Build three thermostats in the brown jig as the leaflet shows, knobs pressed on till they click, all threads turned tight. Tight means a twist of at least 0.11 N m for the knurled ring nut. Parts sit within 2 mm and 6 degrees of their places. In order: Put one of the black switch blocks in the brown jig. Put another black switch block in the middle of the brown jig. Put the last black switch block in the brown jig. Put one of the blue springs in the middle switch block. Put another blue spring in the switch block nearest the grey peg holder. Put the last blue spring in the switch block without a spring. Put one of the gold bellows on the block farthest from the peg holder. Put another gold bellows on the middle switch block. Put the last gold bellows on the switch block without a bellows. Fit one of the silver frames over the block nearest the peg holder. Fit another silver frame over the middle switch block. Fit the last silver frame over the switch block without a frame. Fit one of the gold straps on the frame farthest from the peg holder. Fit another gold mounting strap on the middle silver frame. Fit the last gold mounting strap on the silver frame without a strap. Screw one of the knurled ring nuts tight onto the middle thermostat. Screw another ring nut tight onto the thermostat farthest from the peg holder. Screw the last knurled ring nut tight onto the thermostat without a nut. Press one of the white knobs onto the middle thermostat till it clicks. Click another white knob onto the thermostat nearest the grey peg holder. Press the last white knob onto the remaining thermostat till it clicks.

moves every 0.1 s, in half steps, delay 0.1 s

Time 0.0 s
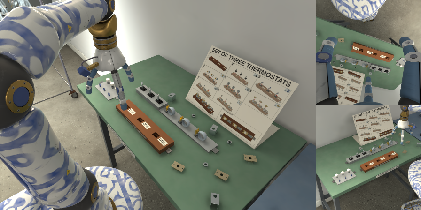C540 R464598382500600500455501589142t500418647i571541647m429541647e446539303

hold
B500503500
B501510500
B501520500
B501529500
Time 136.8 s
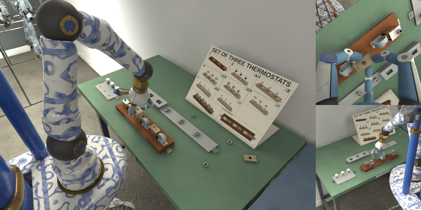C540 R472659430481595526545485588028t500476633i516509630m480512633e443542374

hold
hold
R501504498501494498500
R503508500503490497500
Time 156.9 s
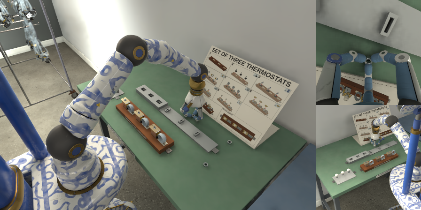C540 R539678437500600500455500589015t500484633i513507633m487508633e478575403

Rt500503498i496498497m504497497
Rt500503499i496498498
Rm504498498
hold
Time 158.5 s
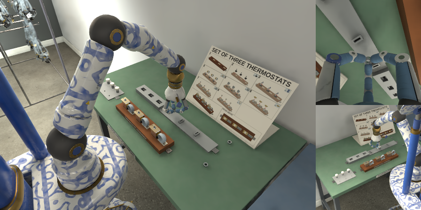C540 R510665433501600501403501525014t500485632i513507632m487507632e461553388

R411476489499422502500
R410476491499422502500
R409476489499424502500
R414478489499426502500
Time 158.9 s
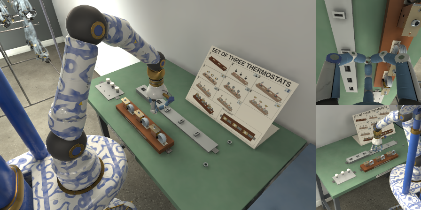C540 R491660430501600500405501467014t500485632i513507632m487507632e451545379

R418482490499430502500
R437492493499448502500
R459500496500466503500
R481504497500484503500
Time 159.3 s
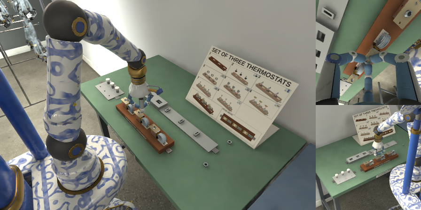C540 R475657428501600500429501429014t500485632i513507632m487507632e445542373

R496502499
R500500500500500500500
hold
hold
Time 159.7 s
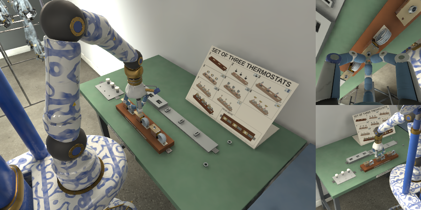C540 R474657428500600500433500426014t500485632i513507632m487507632e445542373

R501506498
R503514497t500503498m504497497
R503518497e502504513
R501518498
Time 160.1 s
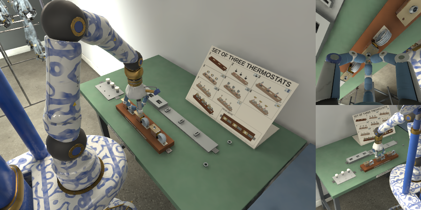C540 R474659427500600500432500426014t500485632i513507632m487507632e446543375

R500510500i497497499
hold
hold
hold
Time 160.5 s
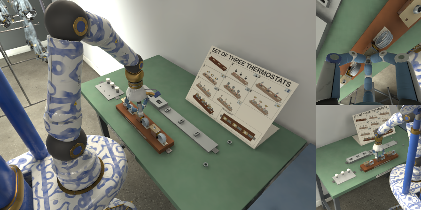C540 R474661427500600500432500426014t500485632i513506633m487507632e446543376

hold
R500500500
R500502500
R500504500
R500504500i496498497m504497498
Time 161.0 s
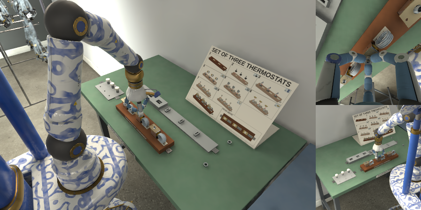C540 R474662427500600500432500426014t500485632i513506633m487507632e446543376

R500504500
hold
hold
hold
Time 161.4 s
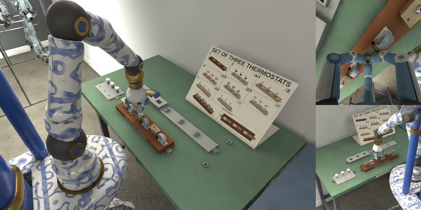C540 R474662427500600500432500426013t500485632i513506632m487507632e446544376

R500500500500526500500t500504497i494497496m506496496
R500500500500556500500t500505497i493496496
R498500499500580500500
R500500500500596500500
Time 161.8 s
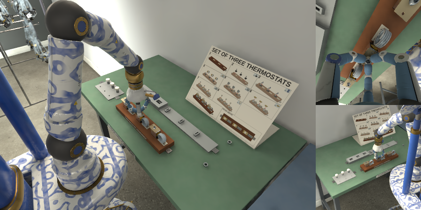C540 R474662427500600500415501448013t500485632i513506632m488507632e446543377

R500500500499604502500
R500500500499606502500
R500500500500606500500i493497496
R498500499500606500500
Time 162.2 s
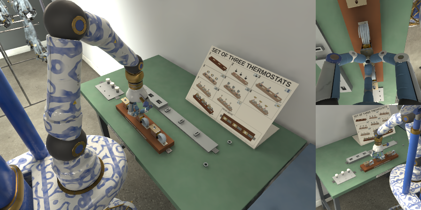C540 R474662427500600500403500522013t500485632i513506632m488507632e444544378

R500500497500606500500
R501500498500604500500
R500500500500606500500
R500502500500608500500
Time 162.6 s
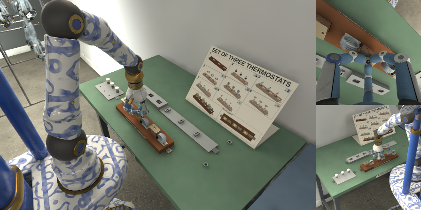C540 R474662427500600500447500585013t500485632i512506632m488507632e442544379

R500500500500608500500
R501500498500606500500
R501500498502604501500e486502509
R500500500502608501500
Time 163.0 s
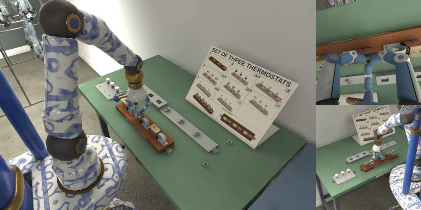C540 R474662427500600500524500597013t500485632i512506632m488507632e440544380

R500500500500606500500
R500500500500606500500
R500500500500604500500
R500500500500606500500
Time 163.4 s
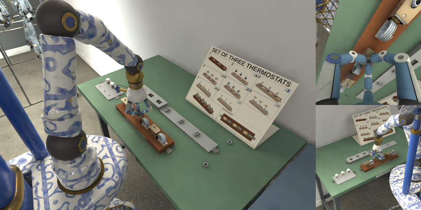C540 R474662427500600500587500550013t500485632i512506632m488507632e438544382

R502500501500606500500
R500500500501606498500
R500500500501606498500
R500500500501606498500
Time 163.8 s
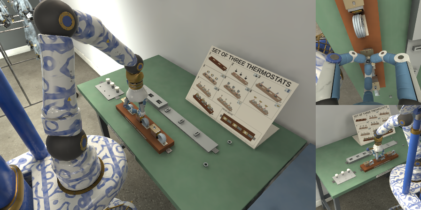C540 R474663427500600500596500473013t500485632i512506632m488507632e435544384

R501500498500606500500
R501500498502606501500
R500500500503604500500e478506513
R500500500501600498500
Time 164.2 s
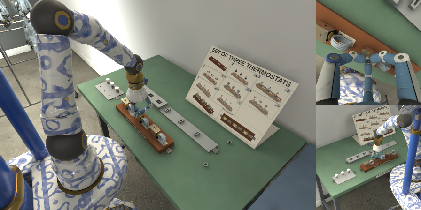C540 R474663427500600501547501412013t500485632i512506632m488507632e432545386

R500500500500586500500t500504498i493497495m506495496
R500500500500568500500
R500500500500538500500
R500498500500512500500
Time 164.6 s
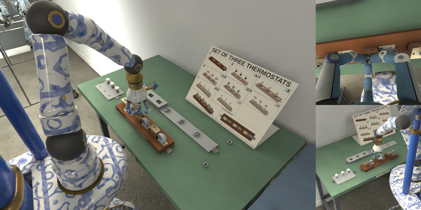C540 R474663427500600500491500400013t500485632i512506632m487506632e429546388

hold
hold
hold
Rt500502499i497498498m503498498
R500500500500496500500t500500499i499500500m501500500
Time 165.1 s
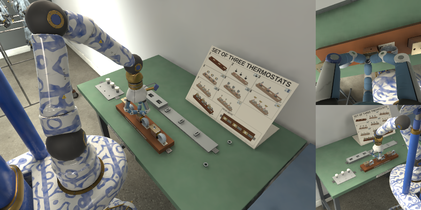C540 R474663427500600500489500401013t500485632i512506632m487506632e429546388

R500500500500494500500t500499500i501500500m499500500
R500500500500490500500t500498500i501501500m499501500
R500498500500470500500t500498500i502501500m498501500
R500498500500446500500t500497500m498501500
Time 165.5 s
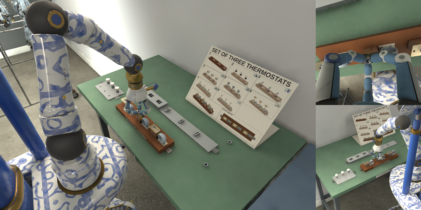C540 R474663427500600500501500400017t500482632i514507632m486507633e430546387

R500498500500422500500t500499500i502501500
R500498500497404500500m498501500
R501496498497398500500i502502500m499501500
R500498500500398500500m499501500
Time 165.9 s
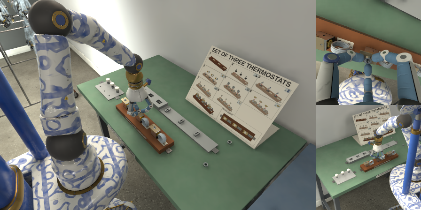C540 R474662427500600500563500422021t500481632i516509632m484509633e433545385

R498500499500398500500t500499500
R498500499500396500500
R500500500499396502500m500501500
R500500500499398502500
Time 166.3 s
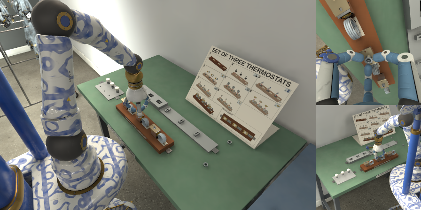C540 R474662427500600500599500489023t500480632i517510633m483509633e437544382

R500500500500396500500
R500500500500396500500e505498497
R500498500500398500500
R500500500500396500500
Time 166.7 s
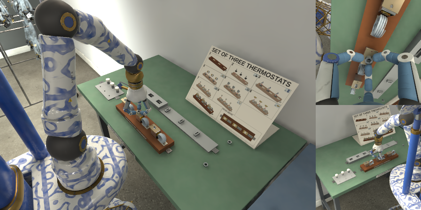C540 R474662427500600500578500563023t500480632i517510633m483510633e438544381

R501500498500396500500
R500500500500396500500
R499500502500398500500
R500500500500396500500
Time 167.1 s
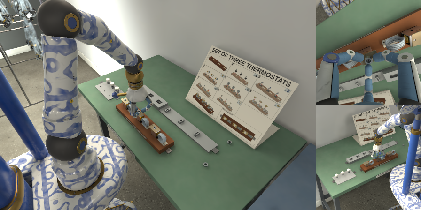C540 R474662427500600500512500599023t500480632i517510633m483510633e441544380

R500498500500394500500
R500498500498394499500
R500500500498398499500
R500500500500396500500e501500498
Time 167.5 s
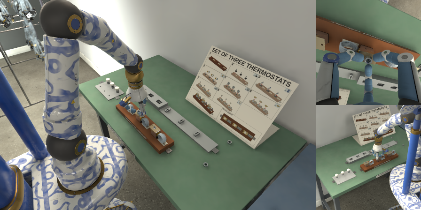C540 R474662427500600500438501578023t500480632i517510633m483510633e443544378

R498500499500394500500
R498500499500394500500
R500500500500396500500
R500500500500396500500
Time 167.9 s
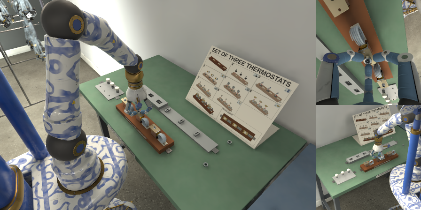C540 R474662427500600500401500511023t500480632i517510633m483510633e444544377

R500502500500396500500
R500502500500398500500
R500502500501414498500
R500502500501434498500
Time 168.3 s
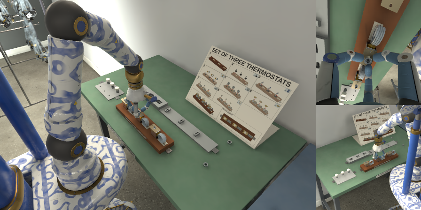C540 R474662427500600500419500442023t500480632i517510633m483510633e446544377

R501502498500462500500
hold
hold
hold
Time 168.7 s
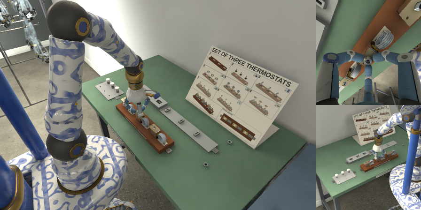C540 R474663427500600500430500429023t500480632i517510633m483510633e447544376

R500498500500502500500t500505500i496498500m504497500
R500498500500504500500
R500500500500506500500i496498500m505497500
R500500500500510500500i496497500m505497500
R500500500500530500500t500501499i498499498m503499498
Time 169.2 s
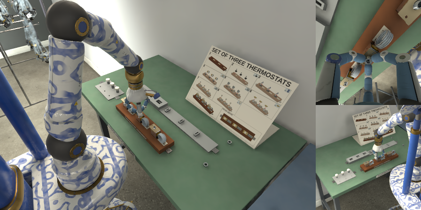C540 R474663427500600500427500432015t500484633i514508633m487508633e447544376

R500500500500554500500t500503498i495497496m505497496
R500500500500578500500t500505496i493497494m507496493
R500500500500596500500m506496495
R498500499500604500500t500504498i493498496m505496496
